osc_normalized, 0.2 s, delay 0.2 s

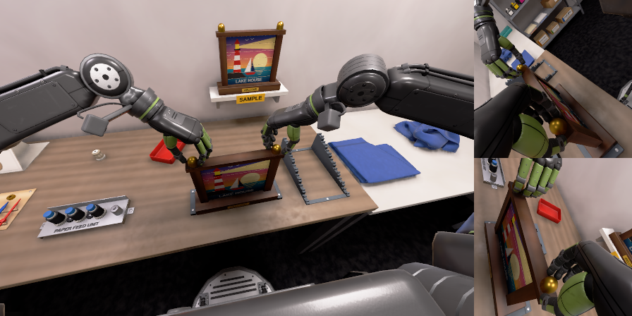R 396 -171 248, 0 0 -100, 66 75 0, 29, tips 15 25 124, 21 69 125, 4 69 125, -13 69 121, -28 71 109. L 388 61 248, 1 0 -100, 19 98 0, 29, tips 15 -25 124, 21 -69 125, 3 -69 125, -13 -69 121, -27 -71 109. Base. Camera 101 -13 554, 66 -10 -74, -15 -99 0

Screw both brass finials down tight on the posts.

[0.001, -0.002, -0.002, -0.001, 0.001, 0.382, 0.39, 0.000, 0.000, 0.000, 0.000, 0.000, 0.000, 0.000, 0.000, 0.000, 0.000, 0.000, 0.000, 0.000, 0.000, 0.000, -0.004, 0.000, 0.000, -0.002, 0.003, 0.380, 0.40, 0.000, 0.000, 0.000, 0.000, 0.000, 0.000, 0.000, 0.000, 0.000, 0.000, 0.000, 0.000, 0.000, 0.000, 0.000, 0.000, 0.000, 0.000]
